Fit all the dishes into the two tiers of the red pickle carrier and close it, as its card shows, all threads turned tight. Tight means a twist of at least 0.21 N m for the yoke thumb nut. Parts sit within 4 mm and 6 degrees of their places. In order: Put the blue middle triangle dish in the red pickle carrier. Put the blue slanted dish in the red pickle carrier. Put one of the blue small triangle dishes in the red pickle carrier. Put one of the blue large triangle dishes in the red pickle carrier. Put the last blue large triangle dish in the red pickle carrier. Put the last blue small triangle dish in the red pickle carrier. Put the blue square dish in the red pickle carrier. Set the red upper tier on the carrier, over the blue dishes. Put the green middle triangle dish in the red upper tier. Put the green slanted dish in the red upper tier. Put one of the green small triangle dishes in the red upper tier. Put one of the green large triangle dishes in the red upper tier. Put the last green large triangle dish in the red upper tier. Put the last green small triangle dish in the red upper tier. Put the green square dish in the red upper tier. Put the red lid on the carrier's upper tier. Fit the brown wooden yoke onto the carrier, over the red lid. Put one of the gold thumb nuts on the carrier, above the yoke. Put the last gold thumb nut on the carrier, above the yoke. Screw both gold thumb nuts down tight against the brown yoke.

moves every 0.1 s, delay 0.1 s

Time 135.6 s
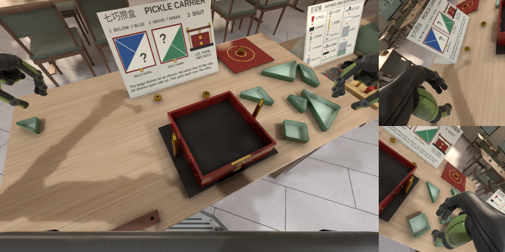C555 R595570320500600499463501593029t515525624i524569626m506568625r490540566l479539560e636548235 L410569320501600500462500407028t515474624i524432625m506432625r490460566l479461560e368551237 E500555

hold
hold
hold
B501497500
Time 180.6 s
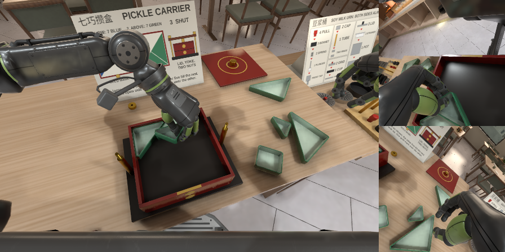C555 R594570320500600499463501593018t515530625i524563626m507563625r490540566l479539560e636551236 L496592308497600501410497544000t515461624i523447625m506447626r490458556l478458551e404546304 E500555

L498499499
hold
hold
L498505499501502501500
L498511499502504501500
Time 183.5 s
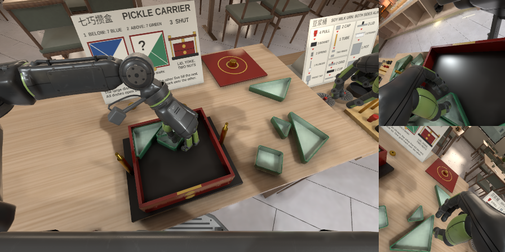C555 R594571320500600499465501594018t515530625i524563626m507563625r490540566l479539560e636551236 L495603309496600503411495546018t515470624i524436625m507436626r490459564l479461558e404552304 E500555

R501515513498518499500 L485463501500491500500r500501501
R501512517497523499500 L477463502500486499500r500501501
R501510520496526499500 L469466503499481499500
R502508522496527500500 L462470504499477499500e465486465
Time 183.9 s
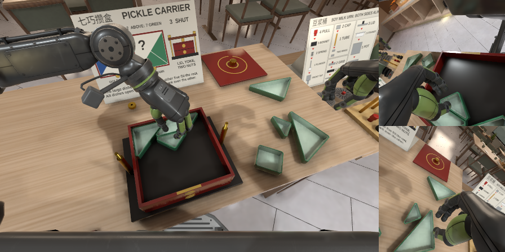C555 R594578326500600495491505599018t515530625i524563626m507563625r490540566l479539560e635549241 L489588310496600503406496534018t515470624i524436625m507436626r490460566l478461559e397544299 E500555

R503507522497528500500 L457475504499475500500e465489460
R503506522497529500500 L454479505500474500500e466495456
R503505522497529501500 L452483505500473500500e470499454
R503504523497528501500 L451486505500472500500
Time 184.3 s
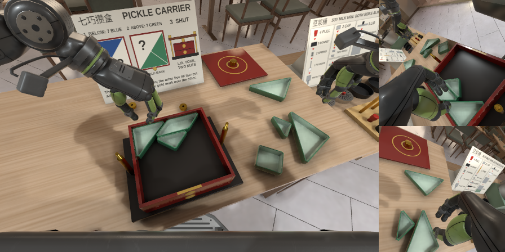C555 R596582336496599490533511594018t515530625i524563626m507563625r490540566l479539560e634544255 L471577312497600501400497497018t515470624i524436625m507436626r490460566l478461560e382540282 E500555

R504504523497529501500 L450488505500472499500
R504504522497529502500 L450490506500473499500
R504504522497528502500e485491530 L450492505500473500500
R504504522498528502500e483491530 L451494505500473500500
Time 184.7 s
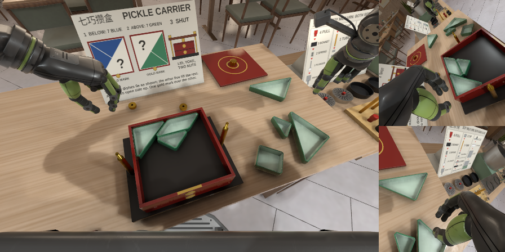C555 R598585346488598488569517570018t515530625i524563626m507563625r490540566l479539560e629540269 L450572315499600500410499456018t515470624i524436625m507436626r490460566l478461560e372543261 E500555

R504504522499528503500e482496530 L451494505500473500500
R504506522499528503500e482498527 L451495505500474500500
R504507522499528503500e481499526 L453496505500476501500
R504508521499528504500e480501526 L459497504500480501500
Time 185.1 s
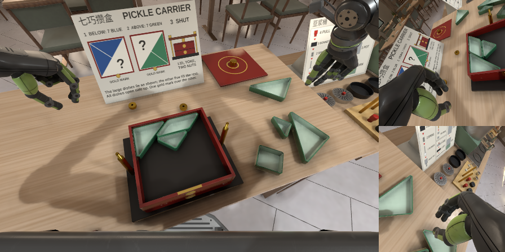C555 R599587355479597491589523540018t515530625i524563626m507563625r490540566l479539560e621538282 L431570317500600499432500427018t515470624i524436625m507436626r490460566l478461560e368547245 E500555

R504509521500529504500 L466498503501483500500
R504511521501528503500 L474499502501487500500
R504514520501527503500 L482499501500491501500
R504518518501526503500 L491499500500495501500
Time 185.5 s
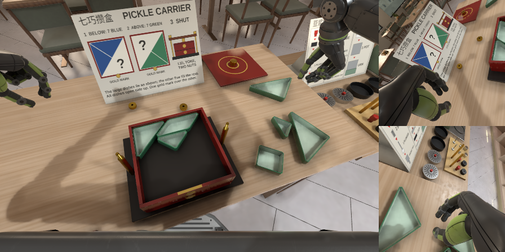C555 R600592367471596502595529493018t515530625i524563626m507563625r490540566l479539560e612539293 L413569320501600500458500409018t515470624i524436625m507436626r490460566l478461560e368550237 E500555

R504521516501524503500
R503524512502519502500
R502526509502514501500 L501498499
R501523505501509501500
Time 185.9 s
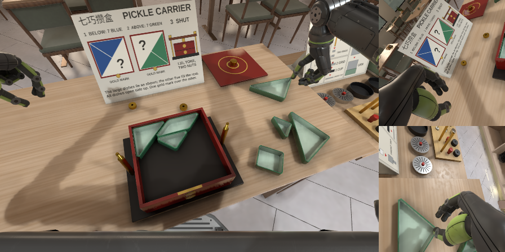C555 R602602374469594514586533460018t515530625i524563626m507563625r490540566l479539560e603545301 L410569320500600500463500407018t515470624i524436625m507436626r490460566l478461560e368550236 E500555

R501518501501505501500
R500509500
hold
hold
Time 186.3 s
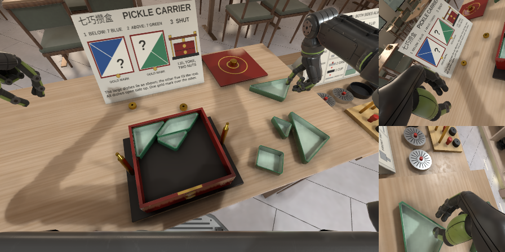C555 R602610376470594517581535453018t515530625i524563626m507563625r490540566l479539560e601550303 L410569320500600500462500407018t515470624i524436625m507436626r490460566l478461560e368550236 E500555

hold
R501499499
hold
L502499499
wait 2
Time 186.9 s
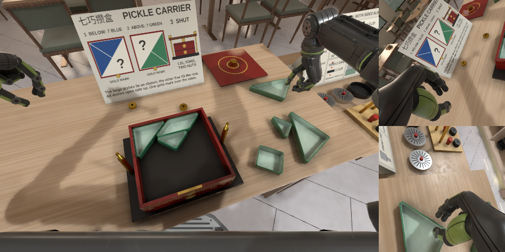C555 R602610376470594518581535453018t515530625i524563626m507563625r490540566l479539560e601550303 L410569320500600500462500407018t515470624i524436625m507436626r490460566l478461560e368550236 E500555

hold
R501510500e497502503
R501520502
R501521502
R500518500
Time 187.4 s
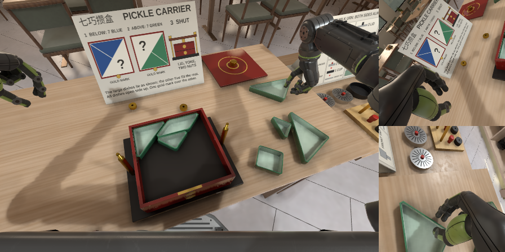C555 R602615377470594518581535453018t515530625i524563626m507563625r490540566l479539560e600552304 L410569320500600500462500407018t515470624i524436625m507436626r490460566l478461560e368550236 E500555

R500509499
hold
hold
R501499499
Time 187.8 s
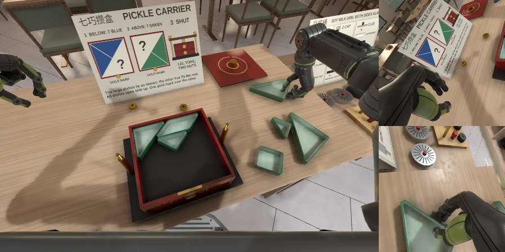C555 R602620377470594518581535453018t515530625i524563626m507563625r490540566l479539560e599554304 L410569320500600500462500407018t515470624i524436625m507436626r490460566l478461560e368550236 E500555

Rt500506500i500494500m500495500
L501499499
Rt500506500i500494500m500495500
Rt500506500i500494500m500495500
Rt500505500i500494500m500495500
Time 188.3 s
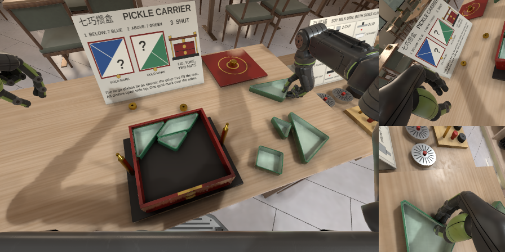C555 R602620377470594518581535453007t515536625i524558626m507559625r490540566l479539560e599554304 L411569320500600500462500407018t515470624i524436625m507436626r490460566l478461560e368550236 E500555

Rt500506500m500495500
Rt500504499m500499500
Rt501512495i498494497m499496497r500500499l500500499
Rt502520491i497490495m499492495r500500497l501500497
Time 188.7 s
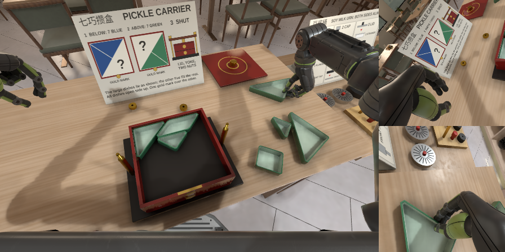C555 R602620377470594518581535453002t515538626i524555627m507555626r490540566l479539560e599554304 L411569320500600500462500407018t515470624i524436625m507436626r490460566l478461560e368550236 E500555

Rt503524490i497488495m499490495
Rr500500497l501501497
Rr500500497l501500497
Ri497488495r500500497l500500498
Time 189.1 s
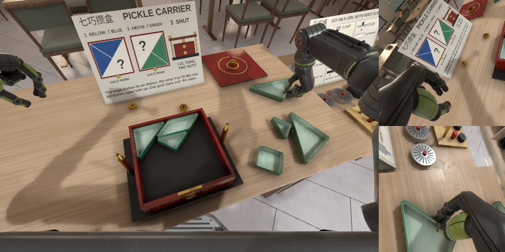C555 R602620377470594517581535453000t515540624i524554626m506554625r490540563l479539556e599554304 L411569320500600500462500407018t515470624i524436625m507436626r490460566l478461560e368550236 E500555

R500499499500501501500r500500497l500500498
hold
R500498499r500501497l500501498
R500495499
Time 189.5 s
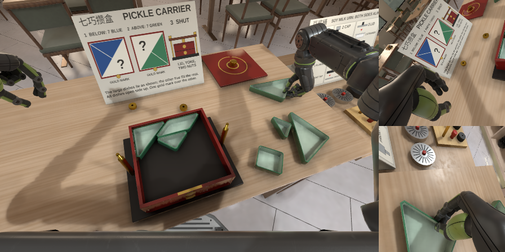C555 R602620377470594518581535452000t515540625i524554626m506554625r490540559l479539554e598554304 L411569320500600500462500407018t515470624i524436625m507436626r490460566l478461560e368550236 E500555

R500485499501498500500
R500473498501497500500r500501499l500501499
R498461496500494501500
R495455495500490501500
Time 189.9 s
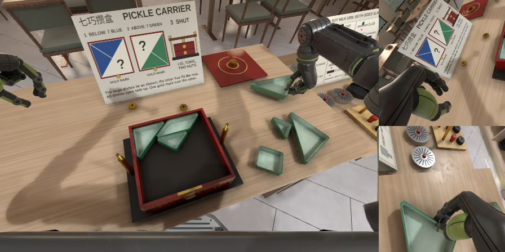C555 R602614377469594517582535455000t515540625i524554626m506554625r490541557l479540552e600551303 L411569320500600500462500407018t515470624i524436625m507436626r490460566l478461560e368550236 E500555

R492452492500485500500r499501499l500501499e510473491
R488450489500480500500
R484452485500475501500
R481458484500471501500
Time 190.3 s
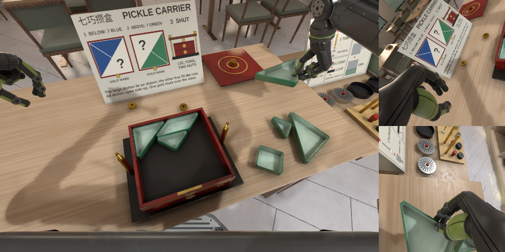C555 R598593374466594510590535474000t515540625i524554626m506554625r490542556l478542551e605540299 L411569320500600500462500407018t515470624i524436625m507436626r490460566l478461560e368550236 E500555

R480464483500470500500
R479470483499470500500
R478474483499470501500
R478479483500471501500
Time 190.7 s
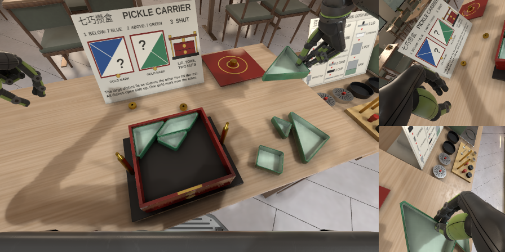C555 R589577366466594495593535516000t515540625i524554626m506554625r490542556l478542551e610534293 L411569320500600500462500407018t515470624i524436625m507436626r490460566l478461560e368550236 E500555

R478481483500470501500e507492490
R478483482499470501500e506493491
R478484482499470501500e505495493
R477486482500470501500e504496494
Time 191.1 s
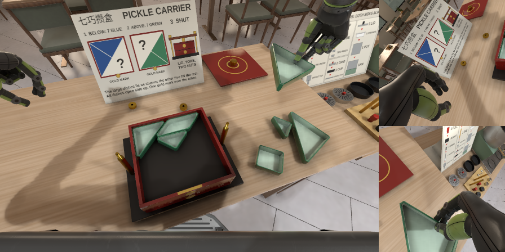C555 R579569358471594480576535554000t515540625i524554626m506554625r490542556l478542551e613531289 L411569320500600500462500407018t515470624i524436625m507436626r490460566l478461560e368550236 E500555

R477488482500470501500
R478490481499470500500
R477490481499470500500
R477491482500470501500
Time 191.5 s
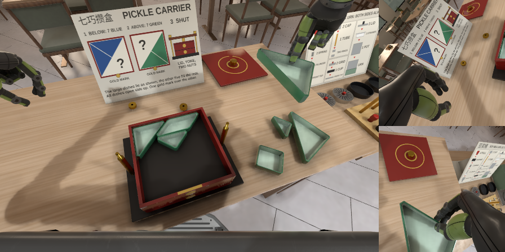C555 R570564350484594469544535583000t515540625i524554626m506554625r490542556l478542551e615530287 L411569320500600500462500407018t515470624i524436625m507436626r490460566l478461560e368550237 E500555

R477492481500470501500
R477494480499470501500e500499500
R477495481499470501500e498497501
R477495481500470500500
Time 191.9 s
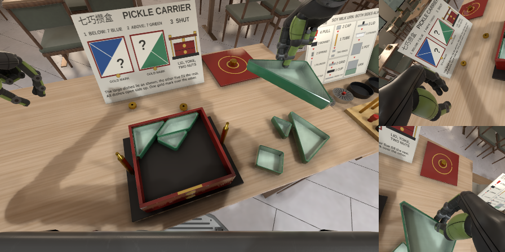C555 R560562342499594465503535594000t515540625i524554626m506554625r490542556l478542551e615530287 L411569320500600500462500407018t515470624i524436625m507436626r490460566l478461560e368550237 E500555

R477496480500471500500
R477496480499471501500
R477497480499470501500
R477499480499470500500
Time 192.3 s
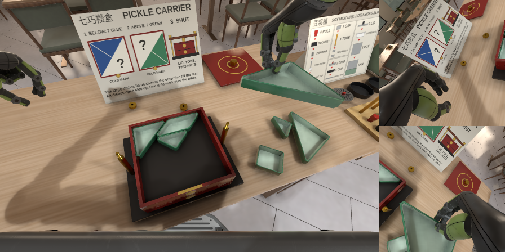C555 R550560334515594469461535585000t515540625i524554626m506554625r490542556l478542551e614529288 L411569320500600500462500407018t515470624i524436625m507436626r490460566l478461560e368550237 E500555

R478500480500471500500
R478500480500471500500e492499508
R478500479499470500500e490498509
R478501479499470500500e488500511
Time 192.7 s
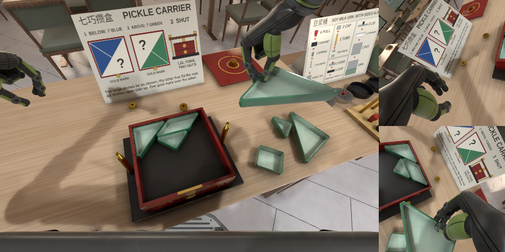C555 R540560326527594478427535559000t515540625i524554626m506554625r490542556l478542551e611530292 L411569320500600500462500407018t515470624i524436625m507436626r490460566l478461560e368550237 E500555

R478502479499471500500e487501512
R478503479500470500500t502522491m499490495r500501500
R479504479500470500500
R480505479499471500500
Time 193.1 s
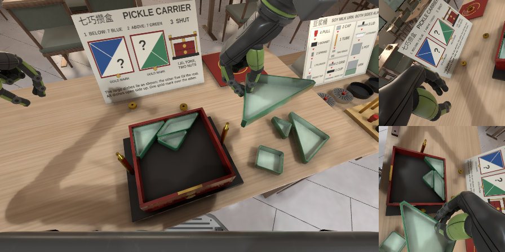C555 R530562317534594493409535520000t515540625i523554626m506554625r490542556l478542551e605530297 L411569320500600500462500407018t515470624i524436625m507436626r490460566l478461560e368550237 E500555

R480506480499471500500
R480508480500470500500
R480510479500470500500
R480511479500470500500e477506514
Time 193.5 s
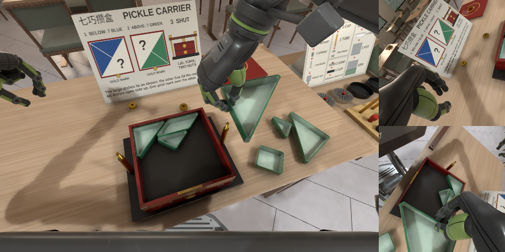C555 R521565309534594509409535478000t514540625i523554626m506554625r490543556l478542551e597533304 L411569320500600500462500407018t515470624i524436625m507436626r490460566l478461560e368550237 E500555

R481513480500470500500e476506513
R482516480500471500500e475510513
R483521481499472500500e475512512
R484524484500474500500
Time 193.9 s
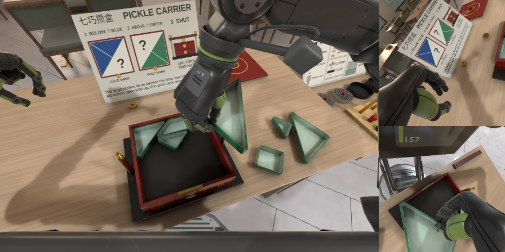C555 R512572301527594523428535440000t514540625i523554626m506554625r490543556l478542551e586537310 L411569320500600500462500407018t515470624i524436625m507436626r490460566l478461560e368550237 E500555

R488527487500478500500
R492527489500483500500
R496525493500489500500
R499519497500494500500
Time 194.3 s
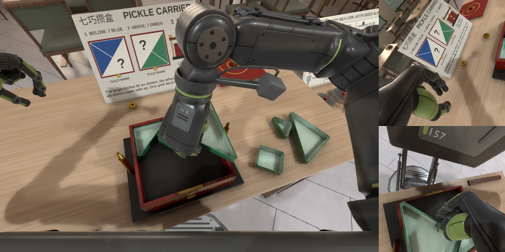C555 R505584296518594530453535419000t514540625i523554626m506554625r490543556l478542551e578544313 L411569320500600500462500407018t515470624i524436625m507436626r490460566l478461560e368550237 E500555

R500510498
hold
R501499499
hold
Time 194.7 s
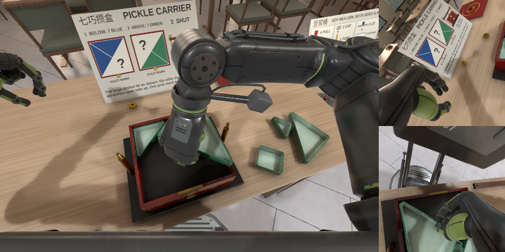C555 R504589295516594531457535417000t514540625i523554626m506554625r490543556l478542551e577547314 L411569320500600500462500407018t515470624i524436625m507436626r490460566l478461560e368550237 E500555

hold
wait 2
R502498499
hold
hold
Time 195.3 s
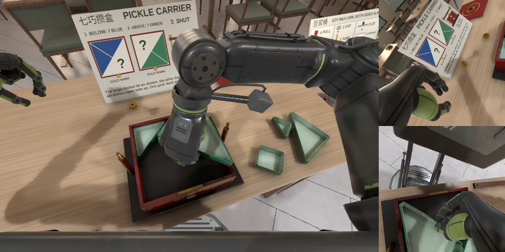C555 R505589295516594531457535417000t514540625i523554626m506554625r490543556l478542551e577548314 L411569320500600500462500407018t515470624i524436625m507436626r490460566l478461560e368550237 E500555

hold
R501504498500502501500
R502509498498503503500
R502513498
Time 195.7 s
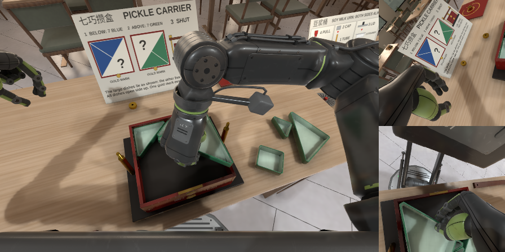C555 R505591295515594530455534417000t514540625i523554626m506554625r490543556l478542551e578548314 L411569320500600500462500407018t515470624i524436625m507436626r490460566l478461560e368550237 E500555

R501514499499501501500
R501515499500501500500
R501515499
R501513500
